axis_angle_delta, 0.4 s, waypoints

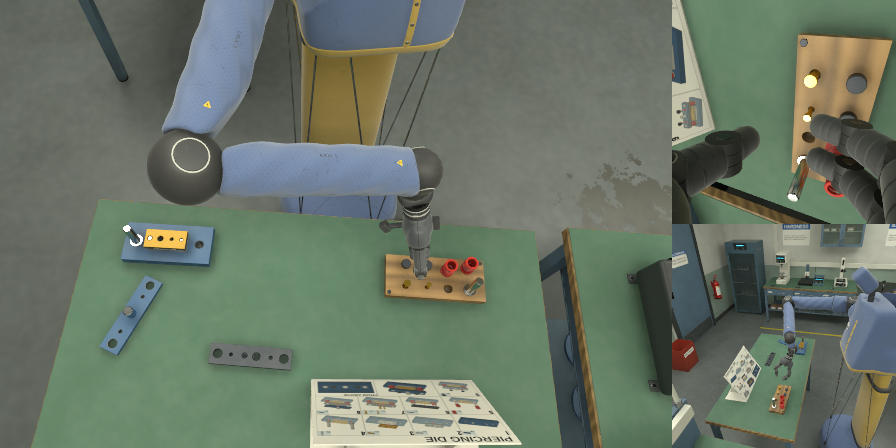R 662 28 188, 38 17 -91, -91 24 -34, 39, tips 0 -31 177, 15 30 178, -15 30 178. Base. Camera 1015 -320 1323, -39 13 -91, 15 99 7

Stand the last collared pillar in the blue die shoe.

position: 4.4 14.5 -2.0; rotation: -0.41 0.91 0.01 22.0; gripper: 3.9; thumb: 0.0 0.1 -0.1; index: 0.0 0.0 0.0; middle: 0.0 0.0 0.0
